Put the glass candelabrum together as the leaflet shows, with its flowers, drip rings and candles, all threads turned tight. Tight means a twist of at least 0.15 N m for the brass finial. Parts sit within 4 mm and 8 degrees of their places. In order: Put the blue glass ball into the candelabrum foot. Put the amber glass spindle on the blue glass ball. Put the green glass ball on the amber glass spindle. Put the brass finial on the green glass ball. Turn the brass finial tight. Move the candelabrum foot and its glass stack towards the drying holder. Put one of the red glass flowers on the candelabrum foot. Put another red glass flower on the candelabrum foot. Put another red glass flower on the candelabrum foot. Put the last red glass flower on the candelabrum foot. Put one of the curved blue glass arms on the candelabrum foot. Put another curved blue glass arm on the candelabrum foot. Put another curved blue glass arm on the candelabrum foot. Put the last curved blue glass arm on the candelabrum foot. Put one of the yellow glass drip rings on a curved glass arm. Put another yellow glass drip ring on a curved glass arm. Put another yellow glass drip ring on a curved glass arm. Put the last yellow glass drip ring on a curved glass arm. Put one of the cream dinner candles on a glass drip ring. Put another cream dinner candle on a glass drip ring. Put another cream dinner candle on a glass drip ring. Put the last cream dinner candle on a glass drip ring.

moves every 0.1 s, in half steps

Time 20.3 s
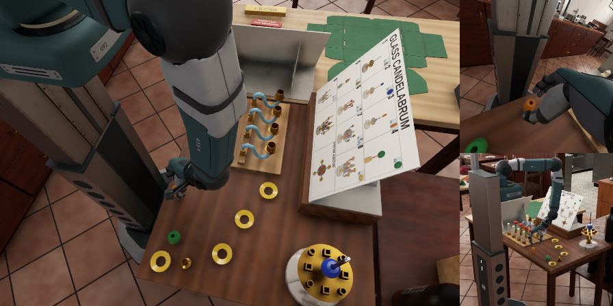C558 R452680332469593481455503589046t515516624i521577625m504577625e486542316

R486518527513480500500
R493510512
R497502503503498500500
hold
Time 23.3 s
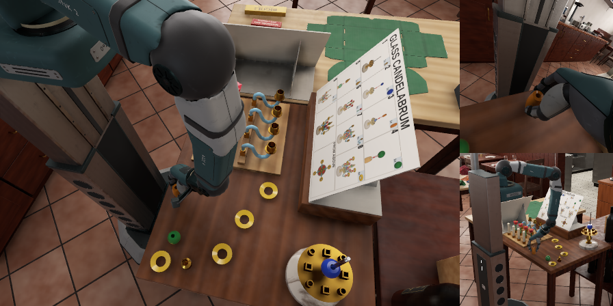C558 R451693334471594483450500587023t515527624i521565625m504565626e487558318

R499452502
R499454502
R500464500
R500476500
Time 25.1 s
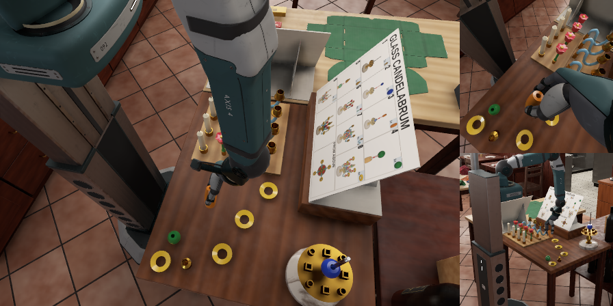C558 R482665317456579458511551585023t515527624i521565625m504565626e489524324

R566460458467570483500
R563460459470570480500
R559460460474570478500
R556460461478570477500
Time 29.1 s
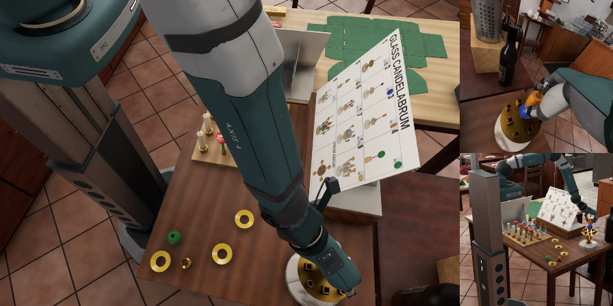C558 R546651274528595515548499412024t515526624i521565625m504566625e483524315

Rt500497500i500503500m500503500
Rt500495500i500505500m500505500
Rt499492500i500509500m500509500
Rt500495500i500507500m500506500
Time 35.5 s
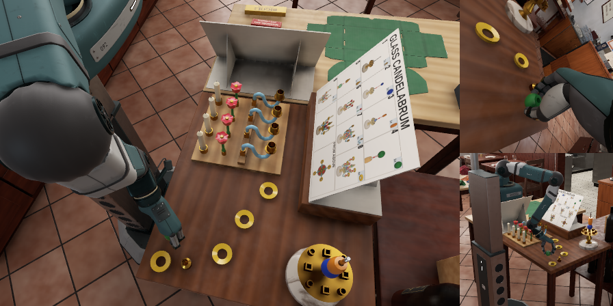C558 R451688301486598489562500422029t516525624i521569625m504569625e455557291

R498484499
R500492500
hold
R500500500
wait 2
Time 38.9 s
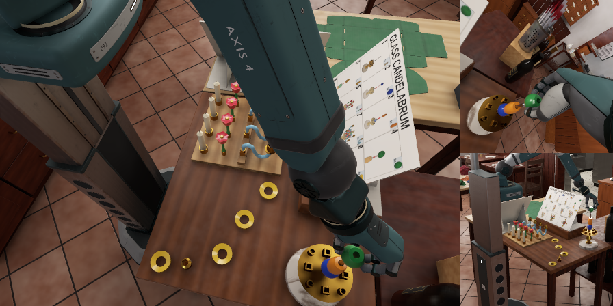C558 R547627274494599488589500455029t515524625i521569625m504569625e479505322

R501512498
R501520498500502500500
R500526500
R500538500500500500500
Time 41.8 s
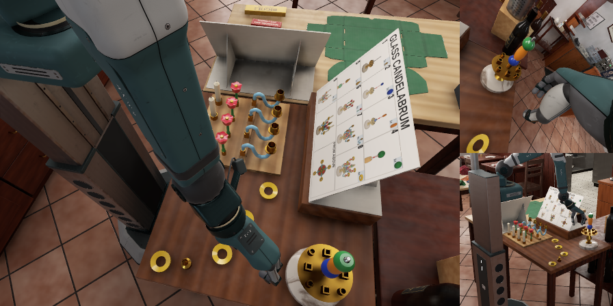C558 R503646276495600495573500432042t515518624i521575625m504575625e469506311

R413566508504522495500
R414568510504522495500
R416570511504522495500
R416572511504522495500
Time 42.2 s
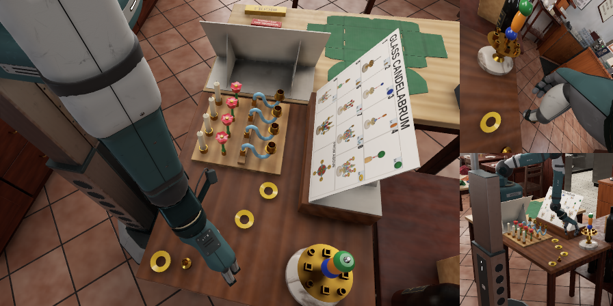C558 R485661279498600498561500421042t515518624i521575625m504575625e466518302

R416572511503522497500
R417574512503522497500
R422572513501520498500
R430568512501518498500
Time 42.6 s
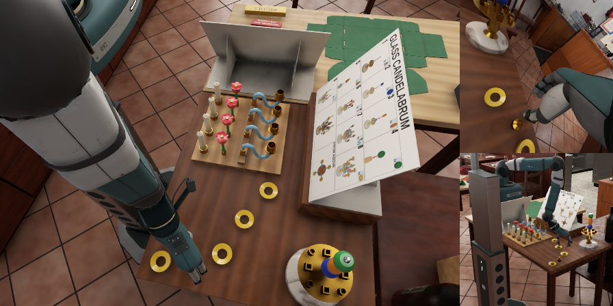C558 R469676282500600500547500412042t515518624i521575625m504575625e460535293

R443560510500514500500
R459546505500508500500
R475530502499504502500
R489514501500502500500
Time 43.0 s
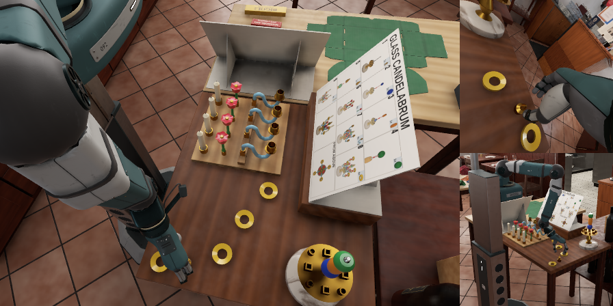C558 R461685283500600500542500409042t515518624i521575625m504575625e454546290

hold
R498500499500500500500
hold
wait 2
R500522500
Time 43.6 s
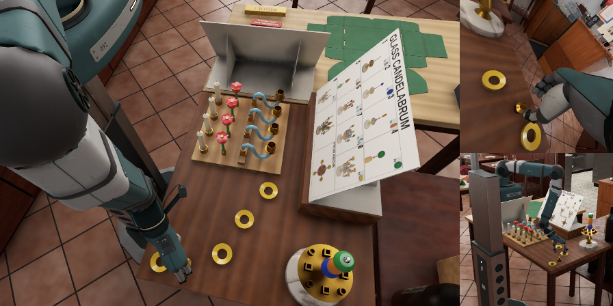C558 R461685283500600500542500409042t515518624i521575625m504575625e454547290

R500546497
R500558497
R500558500
R499546502
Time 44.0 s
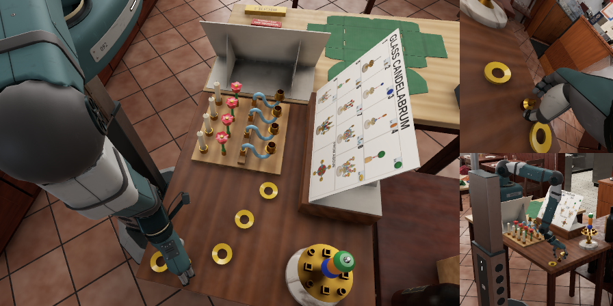C558 R461697283500600500542500409042t515518624i521575625m504575625e453558290

R499530502
R500514500
hold
R500500500
Rt500505500i500496500m500495500
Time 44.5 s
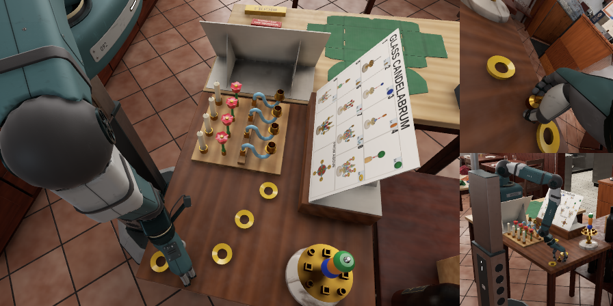C558 R461701283500600500542500409042t515518624i521575625m504575625e453562291

hold
Ri500496500m500495500
Rt500504500i500496500m500495500
Ri500496500m500495500
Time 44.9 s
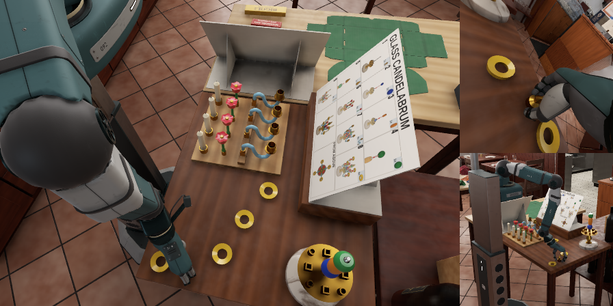C558 R461701283500600500542500409031t515523624i521570625m504569625e453562291

Rt500504500i500496500m500495500
Rt500504500i500496500m500495500
Rt500504500i500496500m500495500
Rt500499500i500496500m500495500
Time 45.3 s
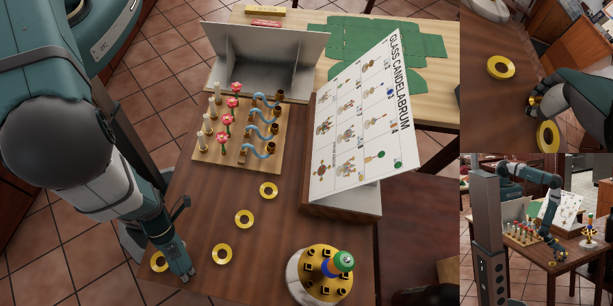C558 R461701283500600500542500409022t516526625i521565625m504563626e453562291

Rt500501500i500501500m500499500
Rt500509498i500497499m500498499
Rt501517496i500492498m500497498
R500498500t501521494i500488496m500494497
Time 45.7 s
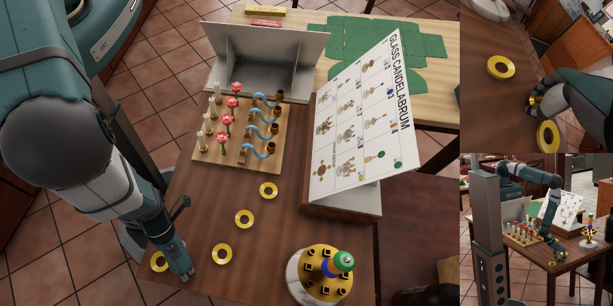C558 R461701283500600500542500409020t516529624i521564625m504563625e453562291

R500480500t501519494m500493497
R500460500t501513497i499492498m500493498
R500452500
R500454500t501514496i499492498
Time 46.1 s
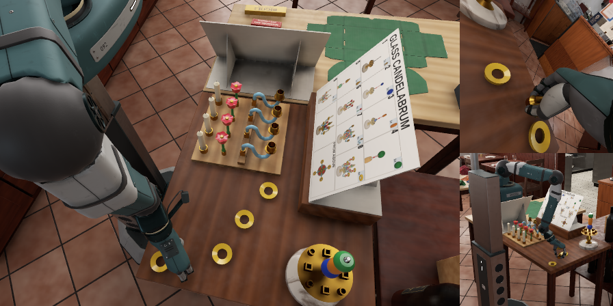C558 R461693283500600500542500409019t516528624i521563625m504563626e454555290

R500464500t501517495i499490497m501493497
R501476498t501519494i499489496
R500488500i500488496m501492497
R500496500
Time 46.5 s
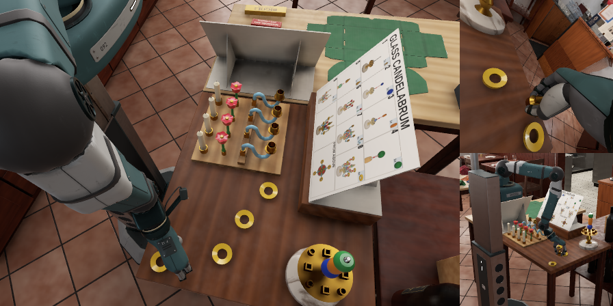C558 R461688283500600500542500409019t516529624i521563625m505563626e454550290

hold
hold
hold
R517478498500496500500
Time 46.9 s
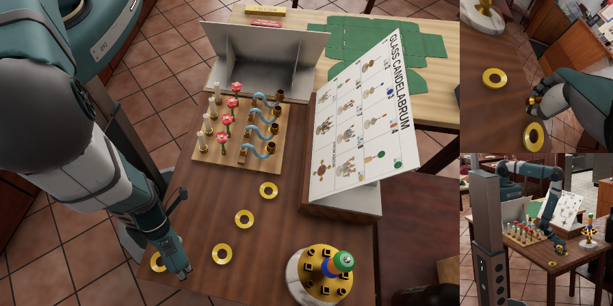C558 R461688283500600500542500409019t515529624i522563625m505563626e454550290

R537456497500490500500
R556442495500486500500
R569434492500484500500
R577430491498484499500
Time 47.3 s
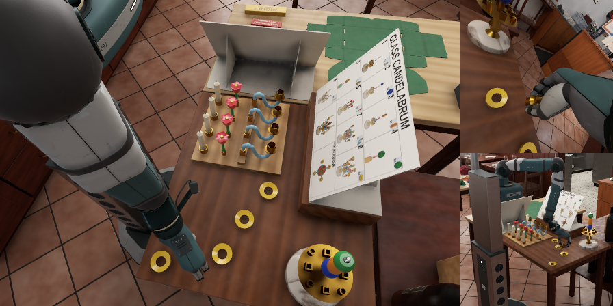C558 R474675281500600499552499414019t515529624i522563625m505563626e461537294

R582430492498484499500
R582432492500484500500
R582432492500484500500
R583434494500484500500
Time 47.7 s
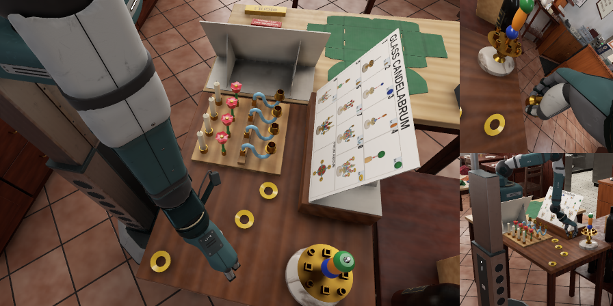C558 R491660279500600499562499421019t515529624i522563625m505563626e468522302

R583434494498486499500
R584434492500488497500
R584434492498488499500
R584436492500488500500t502519494m500492496
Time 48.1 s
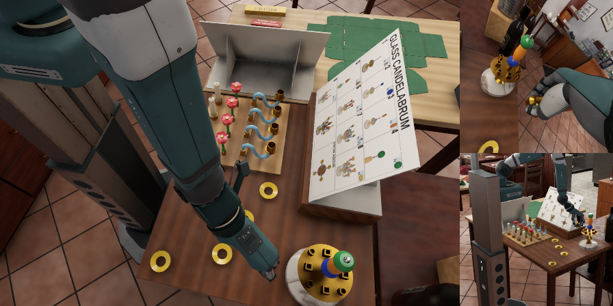C558 R509646277501600498569498428019t515529624i522563625m505563626e471510310

R586438490500488500500
R587440492498488499500
R589440493498490499500
R589444493501490498500
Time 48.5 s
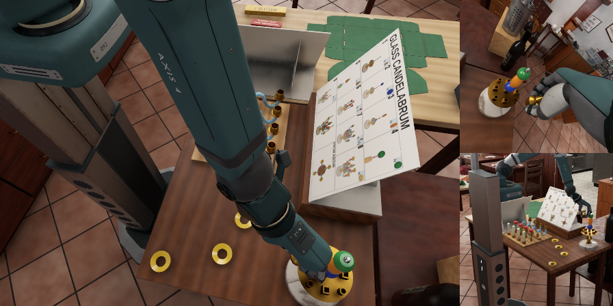C558 R528633275502600498575498434019t516529624i522563625m504562625e473503317

R589448493500490500500
R583462494498490499500
R573478496498492499500
R551498501
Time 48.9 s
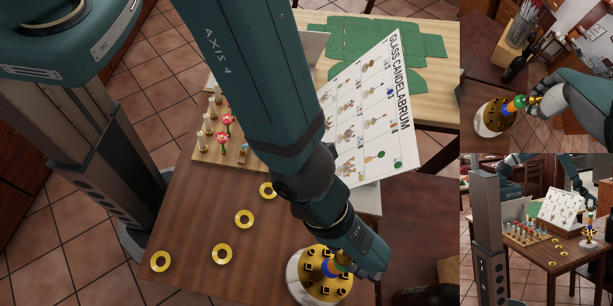C558 R544627274502600498579497439019t516529624i522563625m504563625e477503321

R529508503501498498500
R512508502
hold
hold
hold
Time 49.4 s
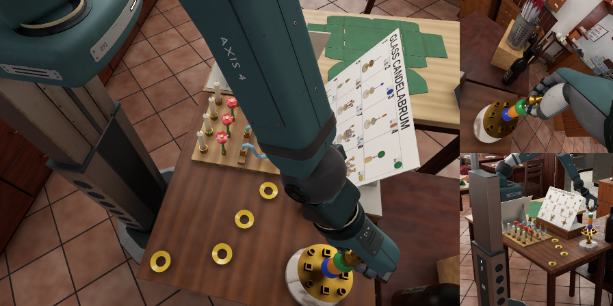C558 R547628274502600499579497439019t516529624i522563625m504563625e478506321

hold
R500504500
R500510500501502498500
R500512500
R500512500
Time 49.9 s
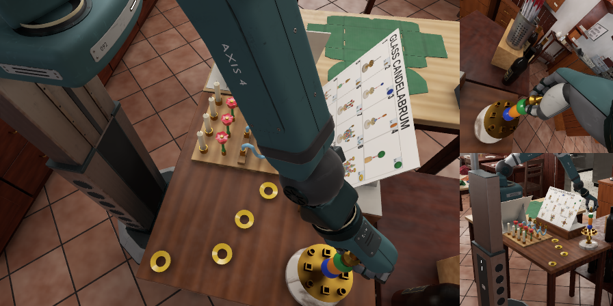C558 R547630274503600499579497438019t516529624i522563625m504563625e479507321

R500510500
R500510500t502515496i499492497m500494498
Rt501505499i499497499m500498499
R500502500t500499500i500501500m500501500
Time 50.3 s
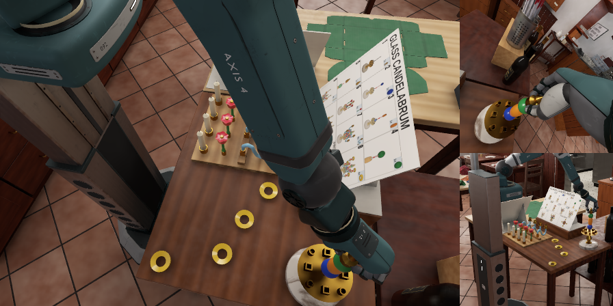C558 R547632274503600499579497438020t516528625i522563625m504563625e480509320

Rt500497500i500503500m500503500
Rt500496500i501505500m500505500
Rt499492500i500509500m500510500
Rt499494500m500508500
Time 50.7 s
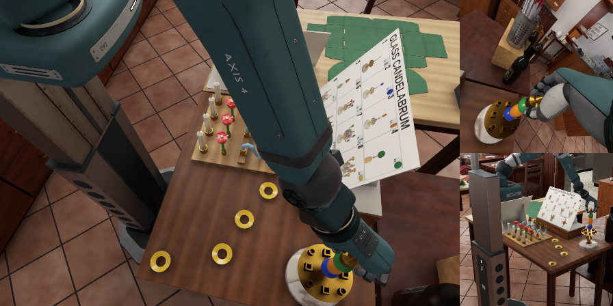C558 R547632274503600499579497438034t515521625i522571625m504571625e480509320

Rt500497500
hold
Ri499500500
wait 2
R502500501495486509500
R502498501488470521500
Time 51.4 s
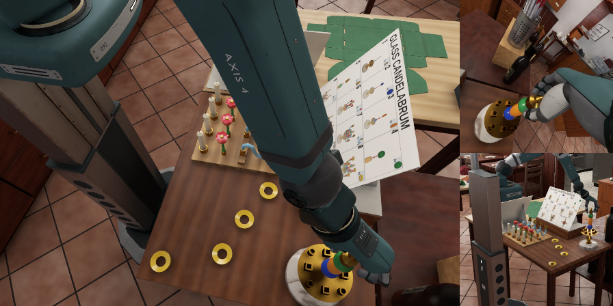C558 R547632274500600498581498441038t515520625i521573625m504574625e480509320

R503498503481452529500
R505498504476438535500
R503498505474426541500
R502498507474418544500
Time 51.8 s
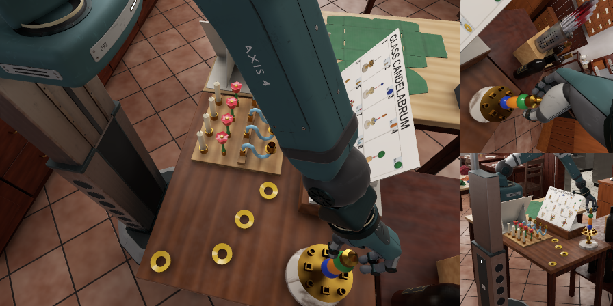C558 R546632274481595476597515480038t515520625i521573625m504574625e481510322

R504498508477414543500
R502498507478412542500
R499500507481410539500
R496500507482410537500
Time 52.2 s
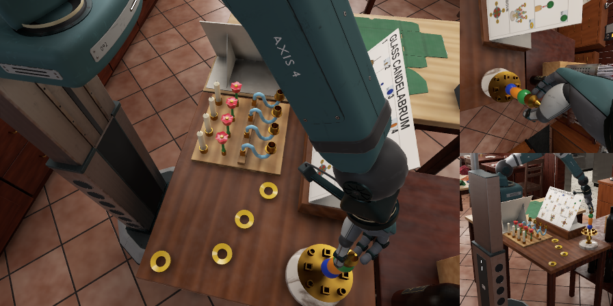C558 R547631275478582446581545536038t515520625i521573625m504574625e484512324

R495498506485408534500
R493498505488408534500
R493498502492406532500
R492498501493406531500
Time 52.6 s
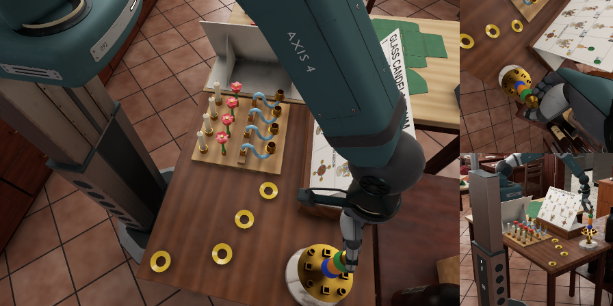C558 R546630275503573432528565571038t515520625i521573625m504574625e485513325

R493498499498406527500
R493500496500408526500
R492500494503416521500
R495498493504430517500
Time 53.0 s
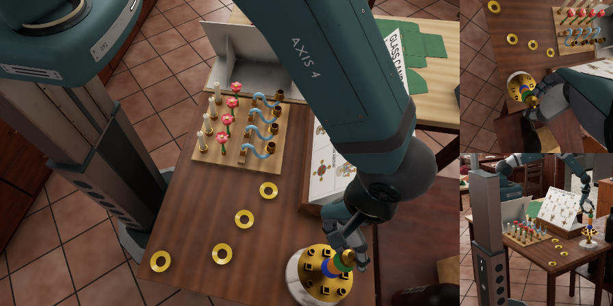C558 R546630275533576444467565568038t515520625i521573625m504574625e485515324

R497498495505448512500
R498498496504466508500t500506500i500495500m500495500
R498500499502482504500i500491500
Rt500505500i500496500m500495500
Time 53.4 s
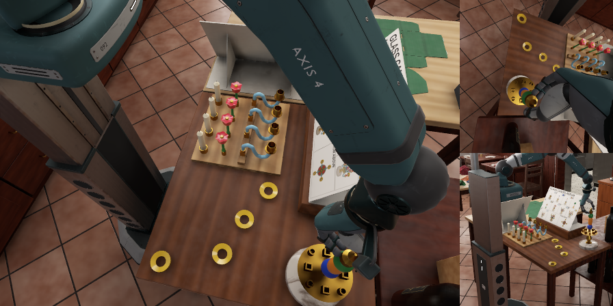C558 R546630275542580457444560557031t516524625i521570625m504570625e485516322

Rt499505500i500502500m500495500
Rt500501500i500498500m500499500
Rt500504499i500494499m500500499
R500500500500504500500t500505499i500492499m500499499
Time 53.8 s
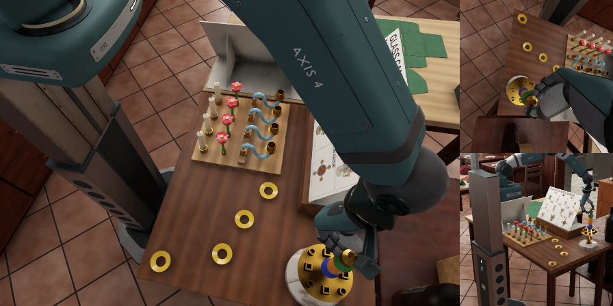C558 R546630275542580457444560557027t515526625i521569626m504567625e485516322

R502500501500520500500t500503499i500496499m500500499
R506500502500542500500t501504499i500496499m500499500
R507500504500566500500
R510500503498586499500t501503499
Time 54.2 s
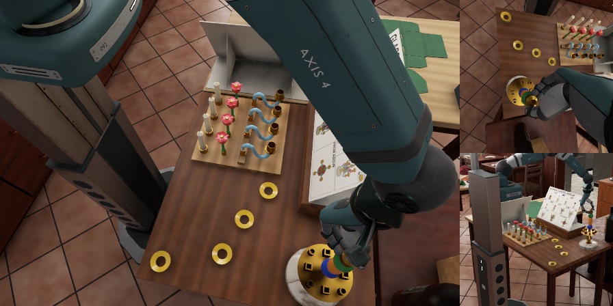C558 R546630275527580447463560571026t515526624i522568625m504567625e486518323

R512500502498598499500
R513500500500606500500
R513500497500610500500t502503500
R512500495500610500500t502504499
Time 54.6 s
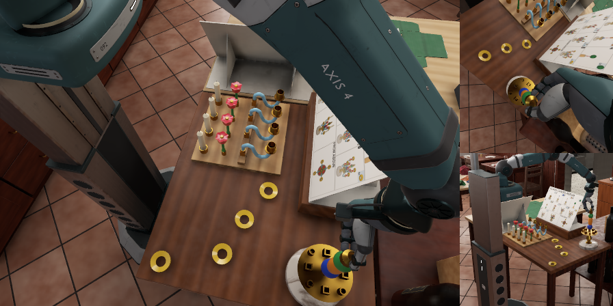C558 R547630275482580443523560577026t515526624i521567625m504567625e489526323

R512500492498610499500t502505499i499496499m500499499
R509500489498610499500t502506499
R506500489498610499500
R503502487500610500500t502505499
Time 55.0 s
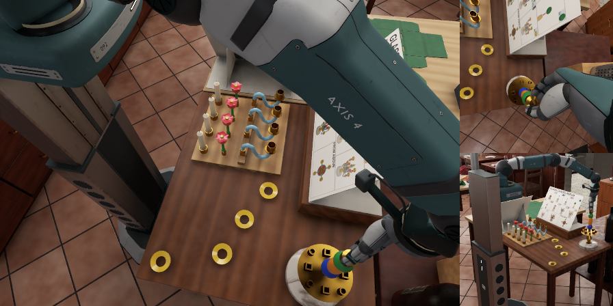C558 R548630275446580474572560535025t515527624i521567625m504568625e489536320

R501502486500610500500
R499500486500610500500
R494500485498610499500t502506499m500498500
R492500488498610499500t502507499i500495499
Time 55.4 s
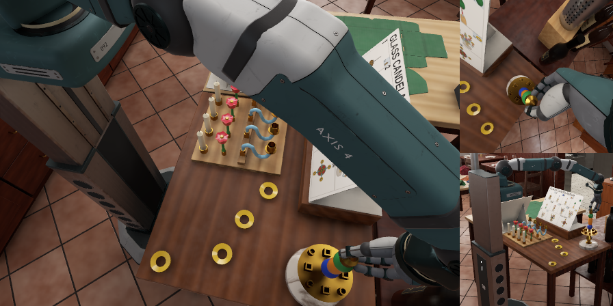C558 R548630273444580522574560471025t516527624i521567625m504567625e487541316

R490500490500610500500i500494499
R489502491500610500500t501507498
R487502494500610500500m500498499
R486500499500610500500t500504499i499497499m500499500
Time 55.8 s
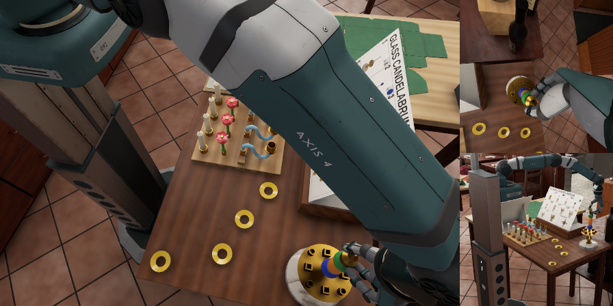C558 R547630273478580556529560426025t516527624i521567625m504567625e484533314

R486500501500610500500
R486500504502610501500t501505499i499496499
R486500507502610501500t501506498
R488500508500610500500t501507498i500495499
